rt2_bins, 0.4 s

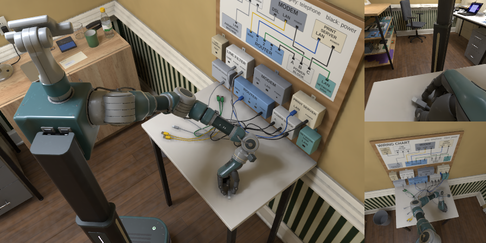R 37 -529 14, -57 -11 -81, -18 98 0, 11, tips 16 29 124, 16 65 125, 6 44 75, -10 40 66, -21 39 59. Base. Camera -627 -485 1248, 64 11 -76, 8 -99 -8

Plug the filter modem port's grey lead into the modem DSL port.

0 128 127 130 138 130 128 237 128 131 128 128 125 128 128 128 128 128 128 128 128 128 128 128 128 128
